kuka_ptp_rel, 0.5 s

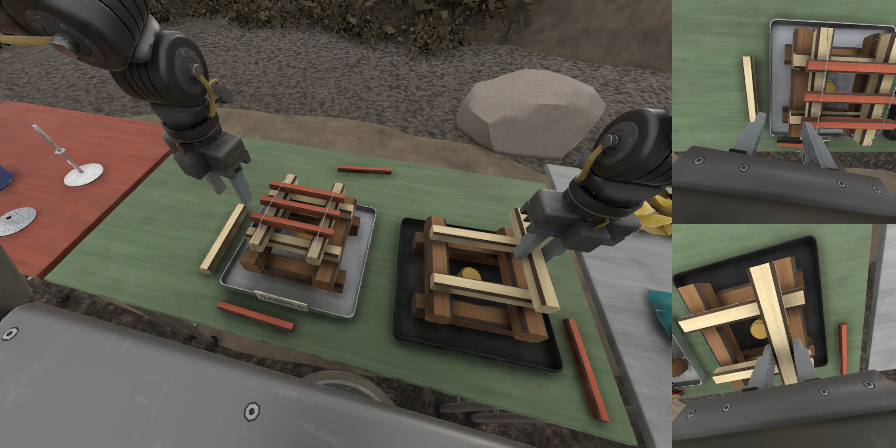R joints 128 37 -118 130 -68 20 -2, 418 -249 151, 0 0 -100, 4 -100 0, 25. L joints 135 45 -115 137 -71 23 -12, 396 278 192, 8 -3 -100, -21 -98 1, 50. Torso joints 614. Base. Camera 123 18 522, 59 15 -79, 24 -97 0

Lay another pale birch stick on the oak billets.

R: PTP_REL {A1 0.09, A2 0.09, A3 0.01, A4 0.05, A5 -0.02, A6 0.06, A7 -0.03}
R: GRIP(13.8)
L: PTP_REL {A1 -11.97, A2 8.55, A3 -7.70, A4 -4.80, A5 -0.73, A6 -12.97, A7 -3.83}
